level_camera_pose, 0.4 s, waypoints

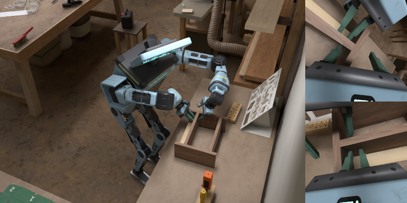R 193 1440 1379, 66 70 -27, -39 1 -92, 20. L 242 1417 1413, -40 86 33, 0 -36 93, 84. Base. Camera 2312, -3 68 73, 100 5 0
R548860595566570473461501408020 L560854603460586533500464593084 B500500500

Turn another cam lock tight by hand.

R552860593566570473461501408020 L557853605460586533501464593084
